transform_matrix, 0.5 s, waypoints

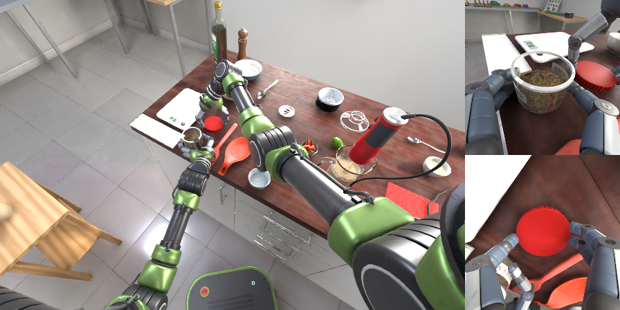R 728 -21 18, 0 0 -100, 17 -99 0, 75, tips 0 -46 145, 12 47 147, -12 46 147. L 644 66 24, 91 29 -29, 31 -95 0, 68, tips 0 42 145, 12 -43 146, -12 -44 147. Base. Head -9 56. Camera 105 -10 696, 55 -8 -83, -15 -99 0
right matrix: 0.986 0.169 0.000 0.728 0.169 -0.986 0.005 -0.021 0.001 -0.004 -1.000 0.018; gripper: 0.075; thumb: 0.000 -0.046 0.145; index: 0.012 0.047 0.147; middle: -0.012 0.046 0.147
left matrix: 0.276 0.306 0.911 0.644 0.084 -0.952 0.294 0.066 0.958 -0.004 -0.288 0.024; gripper: 0.068; thumb: 0.000 0.042 0.145; index: 0.012 -0.043 0.146; middle: -0.012 -0.044 0.147
base: 0.000 0.000 0.000
head: -0.149 0.979

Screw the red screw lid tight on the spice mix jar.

right matrix: 0.986 0.169 -0.001 0.728 0.169 -0.986 0.004 -0.021 -0.001 -0.004 -1.000 0.018; gripper: 0.060; thumb: 0.000 -0.017 0.140; index: 0.012 0.022 0.144; middle: -0.012 0.024 0.144
left matrix: 0.276 0.306 0.911 0.644 0.084 -0.952 0.294 0.066 0.958 -0.005 -0.288 0.024; gripper: 0.053; thumb: 0.000 0.015 0.139; index: 0.012 -0.019 0.143; middle: -0.012 -0.020 0.144
